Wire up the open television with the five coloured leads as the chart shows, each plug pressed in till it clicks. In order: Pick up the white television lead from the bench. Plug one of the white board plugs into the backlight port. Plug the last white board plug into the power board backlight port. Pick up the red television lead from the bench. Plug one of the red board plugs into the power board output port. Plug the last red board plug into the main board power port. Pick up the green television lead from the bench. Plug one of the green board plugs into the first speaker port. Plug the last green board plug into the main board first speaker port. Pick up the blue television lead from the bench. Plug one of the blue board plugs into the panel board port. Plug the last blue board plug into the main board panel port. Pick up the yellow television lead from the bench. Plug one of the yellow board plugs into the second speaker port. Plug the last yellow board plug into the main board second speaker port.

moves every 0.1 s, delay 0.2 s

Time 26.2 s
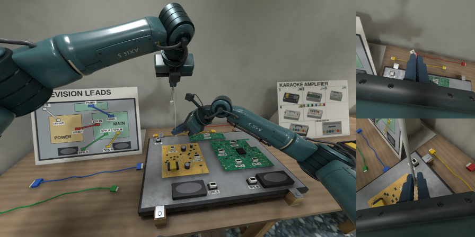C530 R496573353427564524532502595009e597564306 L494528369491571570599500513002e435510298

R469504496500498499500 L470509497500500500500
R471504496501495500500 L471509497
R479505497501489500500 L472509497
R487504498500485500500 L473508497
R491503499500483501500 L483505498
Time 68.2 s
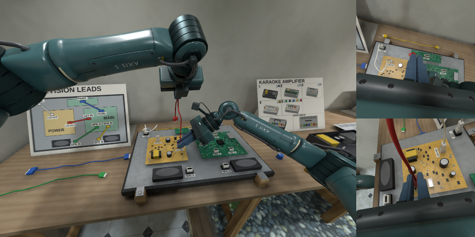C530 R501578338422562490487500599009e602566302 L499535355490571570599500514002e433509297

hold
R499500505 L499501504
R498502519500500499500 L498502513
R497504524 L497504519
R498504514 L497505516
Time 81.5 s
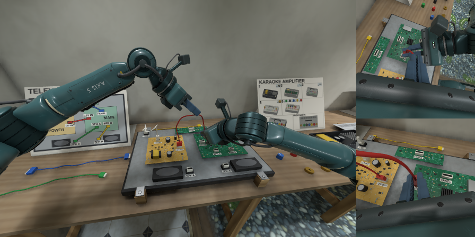C530 R527572351466561571584485553009e614559293 L516546341568571519527500404001e417535300

R500502497498483501500 L501510495
R500503498498483501500
R501503498497483501500
R500502497497483501500
R500502497498483501500
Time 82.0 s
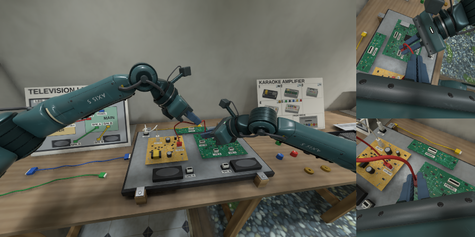C530 R527574349444564553562489578009e621556285 L517552338568571519527500404001e414537300

R500503498498482501500
R500504498498482500500
R500503497498483500500
R500503497498483500500
R500503497497482501500
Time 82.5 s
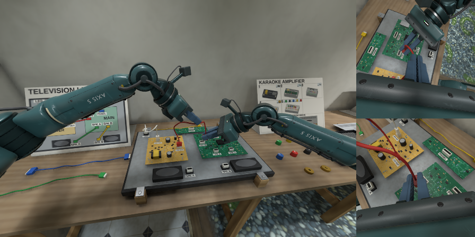C530 R527575348429565529533494594009e621556284 L517552338568571519527500404001e414537300

R499503497497482501500
R499503497498483500500
R500503497498483500500
R500503497498484501500
R500502498499490501500
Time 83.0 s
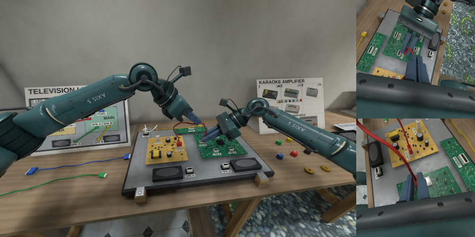C530 R527577346424565501500499600009e616560290 L517552338568571519527500404001e414537300

hold
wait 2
R500500500
hold
R499501508 L499501505
R497503521500499501500 L497503514
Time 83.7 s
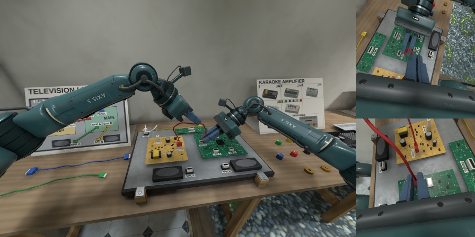C530 R527577345423564490487500599009e613561293 L517552338568571519527500404001e414537300

R497504522 L497504518
R499505512 L498505515
R500505502 L499504508
R499504499 L499504503
R499504499 L500504501
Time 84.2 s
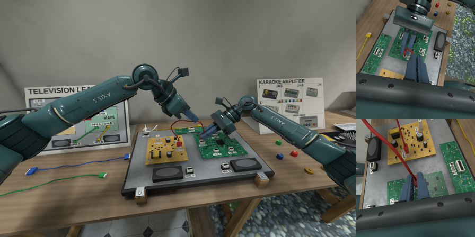C530 R526579353423563490486500599009e608562298 L516554345568571519527500404001e416539300

R499504500 L500504500
R499503500 L500505500
R499503499 L499505500
R499504499 L499504500
R500505499 L500502500
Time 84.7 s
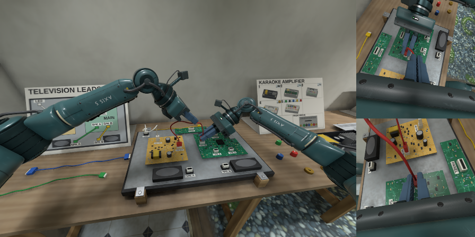C530 R526581353423563490487500599009e608563297 L516556345568571519527500404001e416540300

R501506499
R502506500
R504506500
R505506500499500499500
R504507500
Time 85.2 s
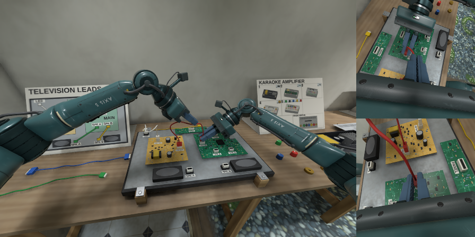C530 R526581353422562490487499599009e609564297 L516557345568571519527500404001e416541300

R502507500
R500509500
R498510499
R498510499
R497511499
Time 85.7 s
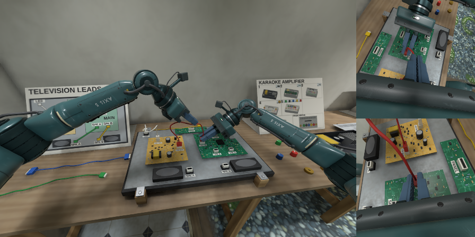C530 R526582353422561490487499599009e609564297 L516557345568571519527500404001e416541301

R498509499
R501510499
R501511499
R500512499
R499512499
hold
